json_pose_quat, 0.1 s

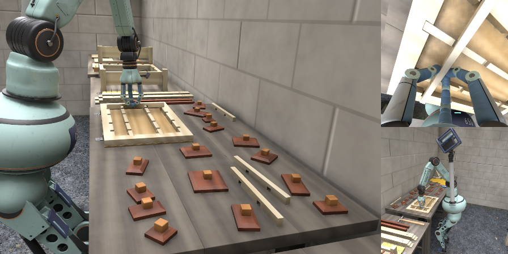R 284 248 43, 4 -9 -100, 0 -100 9, 8, tips 0 -17 147, 6 7 143, -6 7 143. Base. Camera 129 -1072 388, 29 90 -32, 96 -29 4
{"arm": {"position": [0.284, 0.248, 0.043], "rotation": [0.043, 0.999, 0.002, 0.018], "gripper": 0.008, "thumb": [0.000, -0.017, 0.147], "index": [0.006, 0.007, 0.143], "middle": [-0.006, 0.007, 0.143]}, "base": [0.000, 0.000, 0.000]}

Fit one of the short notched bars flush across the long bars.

{"arm": {"position": [0.283, 0.249, 0.041], "rotation": [0.041, 0.999, 0.002, 0.014], "gripper": 0.000, "thumb": [0.000, 0.002, 0.137], "index": [-0.006, -0.004, 0.133], "middle": [0.007, -0.004, 0.133]}}
